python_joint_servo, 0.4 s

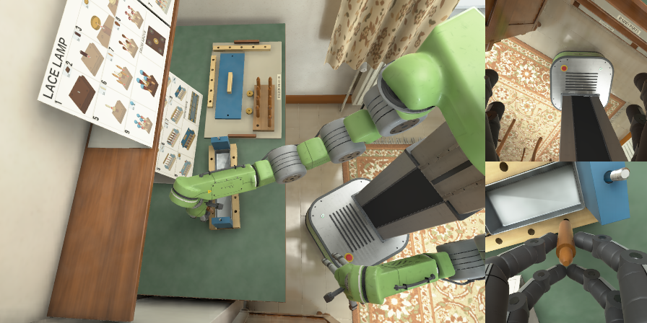R joints 11 38 20 47 131 133 70, 662 -305 117, -1 0 -100, 64 77 -1, 13, tips 18 -14 147, 18 15 147, -18 7 146, -18 -7 146. L joints -16 -56 95 80 105 164 -149, 373 120 177, 0 0 -100, 0 -100 0, 126, tips 18 74 147, 18 -74 147, -18 -74 147, -18 74 147. Torso joints 753. Base. Camera 559 -8 1213, -9 -33 -94, -88 46 -8
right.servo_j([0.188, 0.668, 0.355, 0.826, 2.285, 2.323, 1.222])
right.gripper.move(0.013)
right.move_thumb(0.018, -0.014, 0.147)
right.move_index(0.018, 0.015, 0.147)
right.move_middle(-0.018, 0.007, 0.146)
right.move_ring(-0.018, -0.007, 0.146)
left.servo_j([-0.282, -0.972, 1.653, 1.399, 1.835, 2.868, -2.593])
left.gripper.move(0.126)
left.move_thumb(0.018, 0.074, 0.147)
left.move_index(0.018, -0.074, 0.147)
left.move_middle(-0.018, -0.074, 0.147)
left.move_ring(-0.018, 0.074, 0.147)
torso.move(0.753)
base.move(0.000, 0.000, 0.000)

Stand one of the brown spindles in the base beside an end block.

right.servo_j([0.191, 0.667, 0.339, 0.833, 2.305, 2.296, 1.241])
right.gripper.move(0.000)
right.move_thumb(0.018, -0.012, 0.146)
right.move_index(0.018, 0.011, 0.146)
left.servo_j([-0.281, -0.970, 1.653, 1.396, 1.835, 2.868, -2.594])
